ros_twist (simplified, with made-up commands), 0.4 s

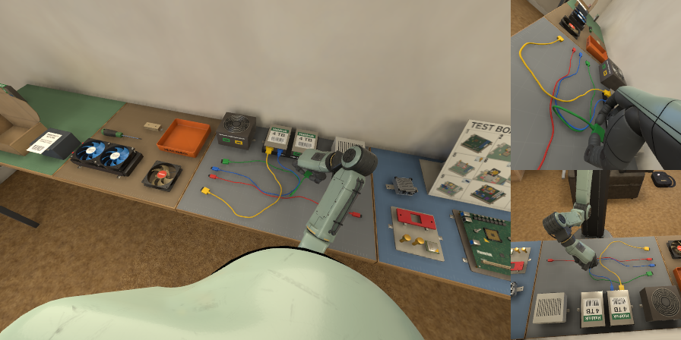R 603 25 76, 22 -3 -98, 31 95 4, 9, tips 22 36 128, 24 74 130, 8 54 75, -13 52 68. Base. Head 23 54. Camera 97 28 743, 55 23 -81, 39 -92 0

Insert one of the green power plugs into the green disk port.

twist: {linear: {x: 0.117, y: 0.120, z: -0.079}, angular: {x: 0.00, y: 0.01, z: 0.82}}
gripper: {position: 0.000}
thumb: {thumb_x: 0.000, thumb_y: 0.000, thumb_z: 0.000}
index: {index_x: 0.000, index_y: 0.000, index_z: 0.000}
middle: {middle_x: 0.000, middle_y: 0.000, middle_z: 0.000}
ring: {ring_x: 0.000, ring_y: 0.000, ring_z: 0.000}
cmd_vel: {linear: {x: 0.000, y: 0.000}, angular: {z: 0.000}}
head: {pan: 0.00, tilt: 0.00}
